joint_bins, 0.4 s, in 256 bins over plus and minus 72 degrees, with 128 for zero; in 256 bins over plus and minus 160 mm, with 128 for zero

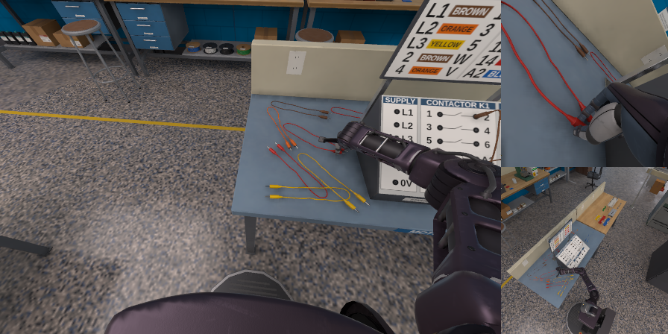R joints 74 40 -99 69 42 -50 69, 632 -277 26, 1 -11 -99, 96 -28 4, 2, tips 11 28 105, 14 47 105, 6 38 53, -8 34 48, -18 34 43. Torso joints 721. Base. Head 6 55. Camera 123 6 582, 57 7 -82, 11 -99 0

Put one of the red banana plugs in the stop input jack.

132 133 121 127 148 150 92 0 129 128 128 128 128 128 128 128 128 128 129 127 128 129 127 128 128 128 128 128 128
